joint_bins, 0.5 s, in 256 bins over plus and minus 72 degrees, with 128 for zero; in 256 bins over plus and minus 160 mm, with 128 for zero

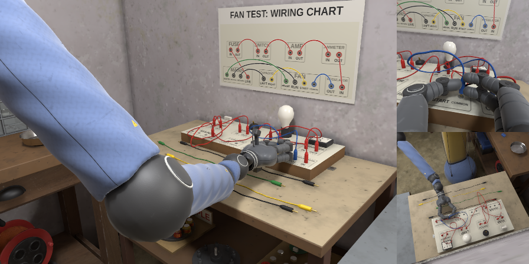R joints 13 42 -40 83 30 -8 134, 917 -456 75, 100 -4 -7, -3 -100 3, 2, tips 0 -14 159, 15 10 161, -15 11 161. Torso joints 920. Base. Camera -93 -909 496, 75 58 -32, 60 -80 -4

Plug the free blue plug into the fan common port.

129 128 126 126 129 128 128 0 128 129 127 128 128 128 128 127 128 128 128 128 128
